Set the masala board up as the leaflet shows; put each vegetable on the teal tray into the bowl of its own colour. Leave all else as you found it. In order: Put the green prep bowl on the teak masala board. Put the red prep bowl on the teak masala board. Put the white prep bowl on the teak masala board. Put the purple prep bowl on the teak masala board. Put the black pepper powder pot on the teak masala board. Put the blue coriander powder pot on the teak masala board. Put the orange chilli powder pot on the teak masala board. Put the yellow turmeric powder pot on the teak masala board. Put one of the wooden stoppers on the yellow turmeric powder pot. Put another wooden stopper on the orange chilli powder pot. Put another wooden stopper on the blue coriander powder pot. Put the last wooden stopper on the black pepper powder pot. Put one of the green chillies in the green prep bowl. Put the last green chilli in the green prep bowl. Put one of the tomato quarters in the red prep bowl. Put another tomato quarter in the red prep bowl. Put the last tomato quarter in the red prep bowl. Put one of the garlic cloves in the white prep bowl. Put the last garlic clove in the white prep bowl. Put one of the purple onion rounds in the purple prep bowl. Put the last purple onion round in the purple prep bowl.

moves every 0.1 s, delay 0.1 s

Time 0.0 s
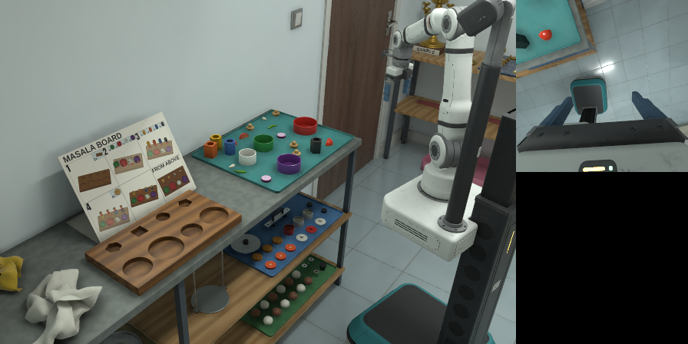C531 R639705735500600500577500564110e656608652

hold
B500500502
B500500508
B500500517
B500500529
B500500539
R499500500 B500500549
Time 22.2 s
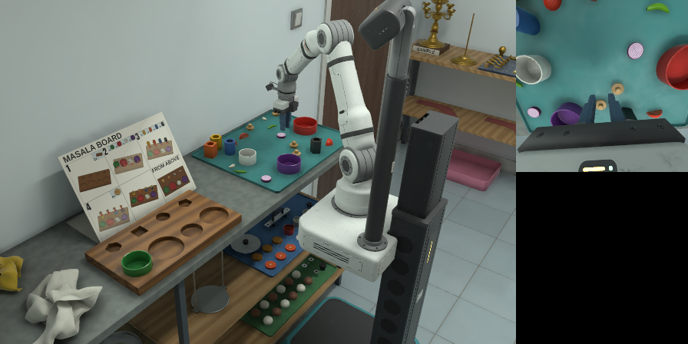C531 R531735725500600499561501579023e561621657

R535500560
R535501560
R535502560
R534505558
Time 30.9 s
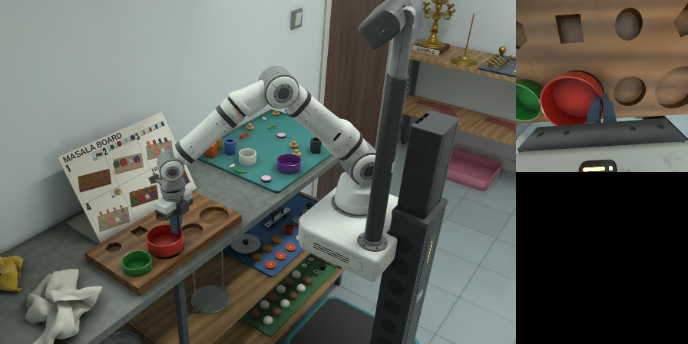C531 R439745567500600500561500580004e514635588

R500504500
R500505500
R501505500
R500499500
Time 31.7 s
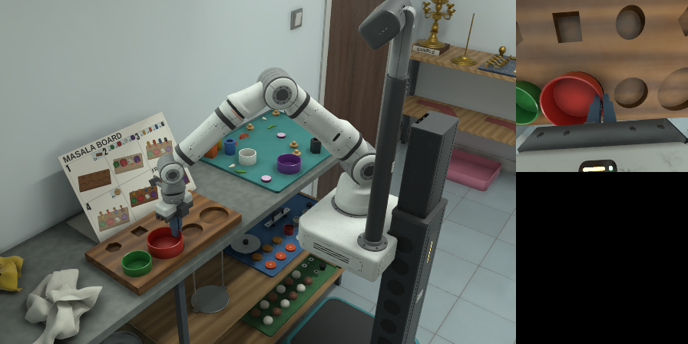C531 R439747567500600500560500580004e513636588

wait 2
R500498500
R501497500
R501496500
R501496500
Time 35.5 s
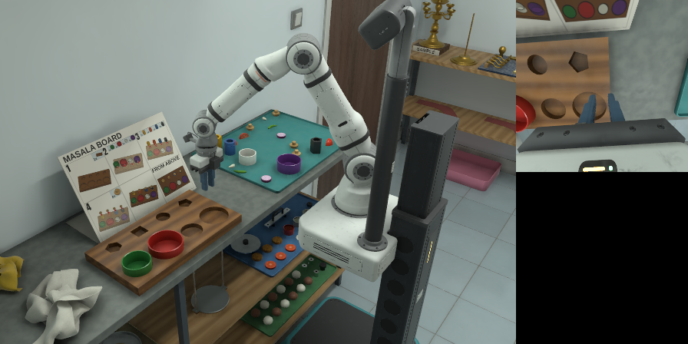C531 R461736619500600499561501580022e533618612

R526498565
R526498565
R526499565
R526499566
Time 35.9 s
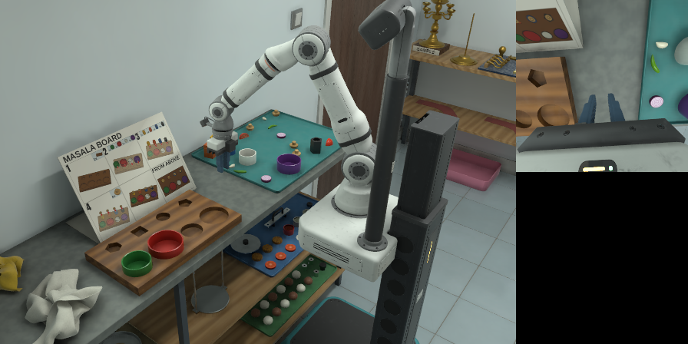C531 R472735646500600499561501580022e540616623

R526498566
R527499566
R527501565
R526504565
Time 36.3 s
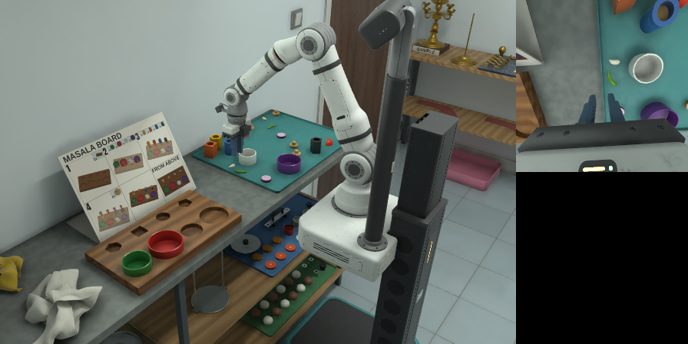C531 R484735674500600499561501580022e544617634

R524507562
R520512551
R515516537
R507515520
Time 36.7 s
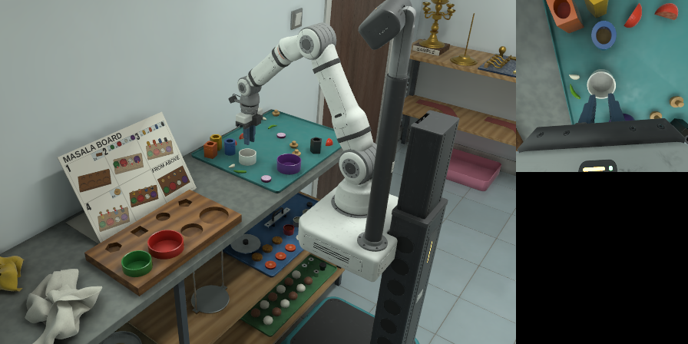C531 R494738698500600499561501580022e545621646

R502511508
R500506501
hold
hold
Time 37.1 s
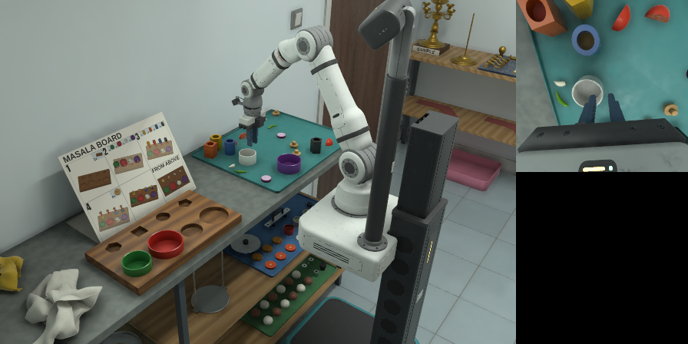C531 R496742704500600500561500580022e544624651

hold
hold
R500508500
R500516500
R500521500
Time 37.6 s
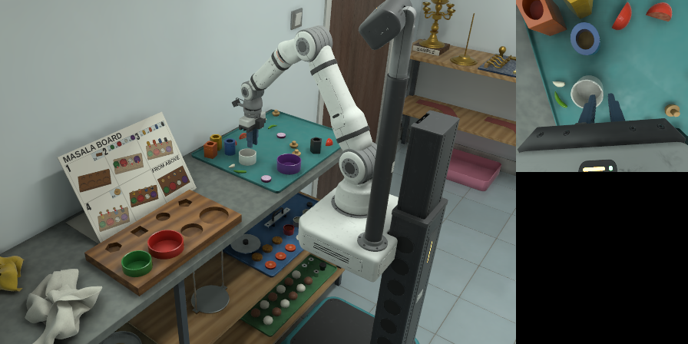C531 R496745703500600500561500580022e544624651

R500520500
R500516500
R500510500
R501505500
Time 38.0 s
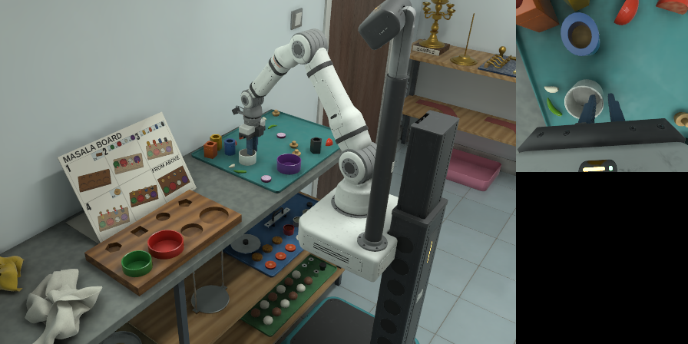C531 R496752704500600500561500580022e541627654

hold
hold
R500499500500500500478
hold
hold
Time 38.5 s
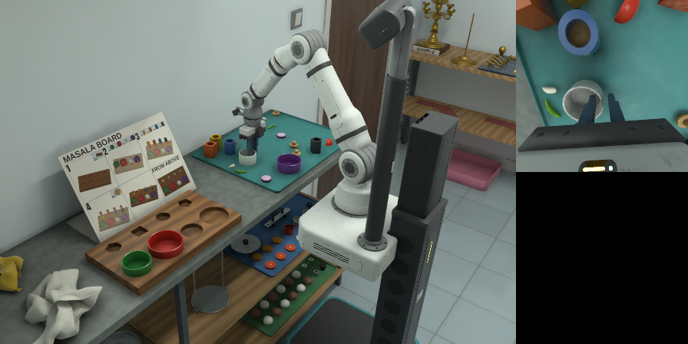C531 R496753704500600500561500580022e540628655

R500500500
hold
hold
hold
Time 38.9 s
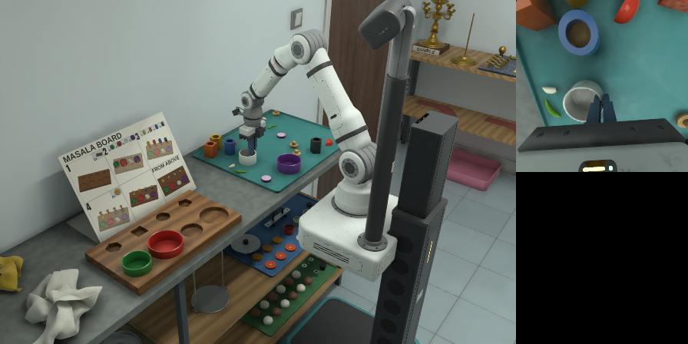C531 R496753704500600500561500580004e540628655

hold
R500494500
R499488498
R497482491
R494480481
R487481465
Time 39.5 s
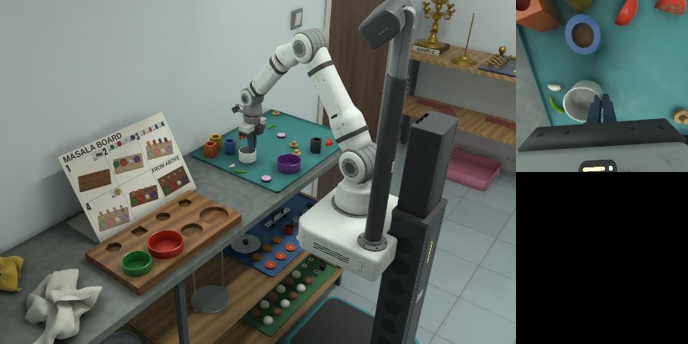C531 R496749702500600500561500580004e542626652

R482484450
R479488440
R478491436
R478493435
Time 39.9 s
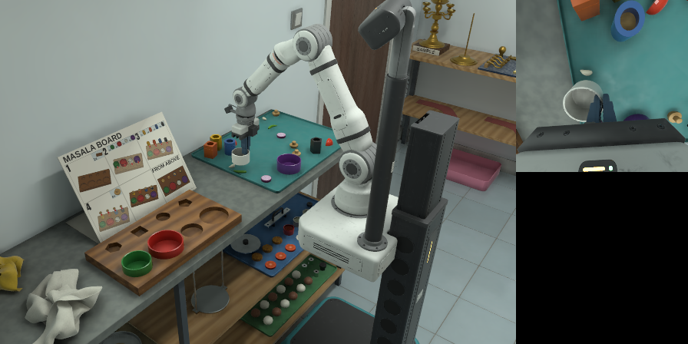C531 R489742683500600501561499580004e542620640

R477494435
R477495435
R477496435
R477496435
